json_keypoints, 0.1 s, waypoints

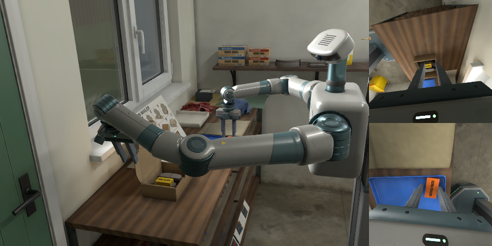R 548 -506 29, 0 0 -100, -98 18 0, 48. L 763 270 245, -1 -42 -91, 100 -2 0, 35. Base. Camera 167 1353 821, 31 -89 -34, -95 -31 -6
{"right": {"points": [548.6, -506.9, 148.7, 582.1, -512.5, 28.6, 514.8, -500.4, 28.7]}, "left": {"points": [764.7, 320.7, 354.2, 790.7, 269.3, 245.4, 735.9, 270.5, 245.5]}, "base": [0.0, 0.0, 0.000]}

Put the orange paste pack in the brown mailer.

{"right": {"points": [548.4, -507.2, 145.3, 582.1, -513.0, 25.4, 514.8, -500.9, 25.3]}, "left": {"points": [764.5, 321.4, 354.0, 790.9, 270.3, 245.2, 736.0, 271.0, 245.4]}, "base": [0.0, -0.1, 0.000]}
